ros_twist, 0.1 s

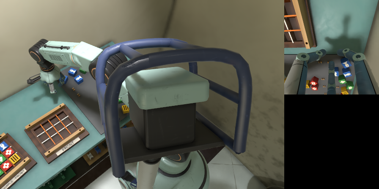R 568 205 90, -6 1 -100, 86 -51 -5, 35, tips 0 -25 147, 22 13 147, -22 13 147. Base. Camera -106 386 1132, 32 -41 -85, -64 -76 12

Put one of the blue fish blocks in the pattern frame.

twist: {linear: {x: 0.132, y: -0.180, z: -0.018}, angular: {x: -0.03, y: -0.14, z: -1.00}}
gripper: {position: 0.034}
thumb: {thumb_x: 0.000, thumb_y: 0.000, thumb_z: 0.000}
index: {index_x: 0.000, index_y: 0.000, index_z: 0.000}
middle: {middle_x: 0.000, middle_y: 0.000, middle_z: 0.000}
cmd_vel: {linear: {x: 0.000, y: 0.000}, angular: {z: 0.00}}
